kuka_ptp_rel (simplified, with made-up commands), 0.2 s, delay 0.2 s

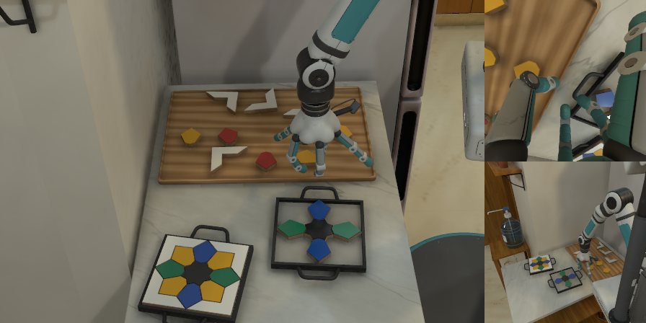R joints -19 28 123 3 30 -57, 466 145 68, -2 2 -100, 30 95 1, 40, tips 0 -28 146, 112 -36 130, 17 23 146, -17 23 146, -109 -35 133. Torso joints 675. Base. Camera 347 1320 1138, 17 -72 -67, -98 -20 -4

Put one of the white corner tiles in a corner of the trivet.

PTP_REL {A1 7.47, A2 0.48, A3 -0.71, A4 -0.30, A5 0.49, A6 -21.95}
GRIP(41.9)
